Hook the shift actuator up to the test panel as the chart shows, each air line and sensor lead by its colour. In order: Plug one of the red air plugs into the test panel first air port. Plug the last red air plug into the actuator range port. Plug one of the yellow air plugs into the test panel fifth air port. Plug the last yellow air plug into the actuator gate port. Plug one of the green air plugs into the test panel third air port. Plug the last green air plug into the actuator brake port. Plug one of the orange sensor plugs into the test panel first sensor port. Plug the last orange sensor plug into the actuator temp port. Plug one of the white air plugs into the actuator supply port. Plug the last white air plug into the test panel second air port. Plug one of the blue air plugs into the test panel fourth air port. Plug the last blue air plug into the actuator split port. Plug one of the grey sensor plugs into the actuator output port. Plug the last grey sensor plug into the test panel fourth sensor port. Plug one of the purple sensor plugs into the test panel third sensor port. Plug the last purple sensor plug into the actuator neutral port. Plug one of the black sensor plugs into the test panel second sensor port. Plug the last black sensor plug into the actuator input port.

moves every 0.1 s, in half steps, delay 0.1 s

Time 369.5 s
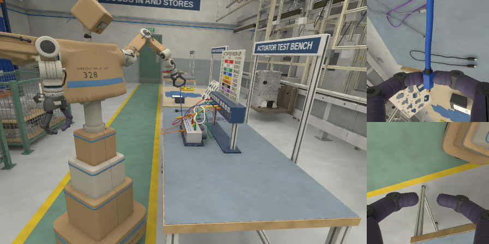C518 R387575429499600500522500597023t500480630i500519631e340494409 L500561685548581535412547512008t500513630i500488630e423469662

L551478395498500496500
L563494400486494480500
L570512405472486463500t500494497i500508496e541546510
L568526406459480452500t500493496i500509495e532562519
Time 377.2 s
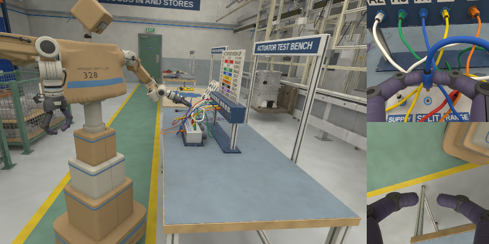C518 R387575429499600500522500597023t500480630i500519631e340494409 L517585603591540510510501401008t500512630i500488631e435559646

L494556501497498486500t500493496i500512493e457534484
L498558500499500488500t500494497e462532480
L504552500499500490500t500493496i500514492
L512546501t500491495i500516490
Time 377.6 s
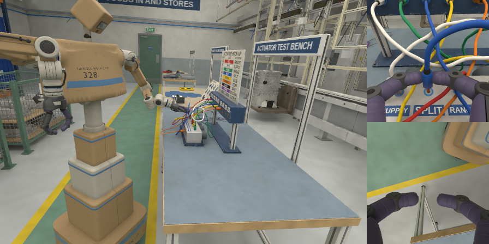C518 R387575429499600500522500597023t500480630i500519631e340494409 L517596603594532510511499401008t500512629i500488631e428564643

L522528502t500490494i500518489
L528514505t500491495i500516490
L520502504t500490495i500518489
Lt500489494i500520487
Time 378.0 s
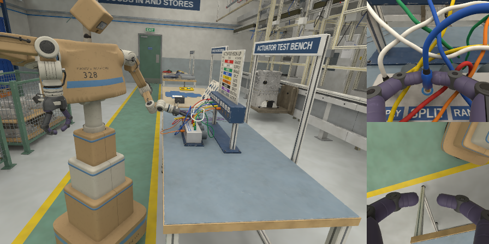C518 R386575429499600500522500597023t500480630i500519631e340494409 L521603603595530510511498401007t500511629i500488631e429566641

Lt500488493i500521486
hold
L502500502
L504508502504500500500
